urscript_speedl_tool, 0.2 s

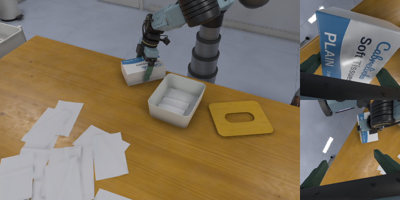R -94 374 1005, 0 100 0, 35 0 -94, 110. L -29 677 901, -25 96 -10, 33 -1 -94, 110. Camera 1489, 0 69 72, 100 -1 0

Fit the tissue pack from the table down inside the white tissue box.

speedl(in_tool([0.000, 0.000, 0.000, 0.00, 0.00, 0.00]), a=5) # right
rq_move(0) # right
speedl(in_tool([0.007, -0.002, 0.021, 0.00, 0.00, 0.00]), a=5) # left
rq_move(0) # left
